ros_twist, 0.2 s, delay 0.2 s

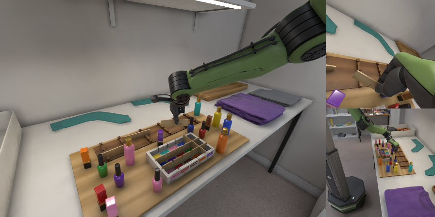R 269 -588 96, -13 -7 -99, -2 -100 7, 0, tips 15 40 125, 16 52 126, 6 45 63, -10 43 56. Base. Camera 339 -54 418, -2 -89 -45, -100 1 3

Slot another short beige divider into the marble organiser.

twist: {linear: {x: -0.023, y: 0.056, z: 0.012}, angular: {x: -0.08, y: 0.03, z: -0.68}}
gripper: {position: 0.000}
thumb: {thumb_x: 0.000, thumb_y: 0.000, thumb_z: 0.000}
index: {index_x: 0.000, index_y: 0.000, index_z: 0.000}
middle: {middle_x: 0.000, middle_y: 0.000, middle_z: 0.000}
ring: {ring_x: 0.000, ring_y: 0.000, ring_z: 0.000}
cmd_vel: {linear: {x: 0.000, y: 0.000}, angular: {z: 0.00}}
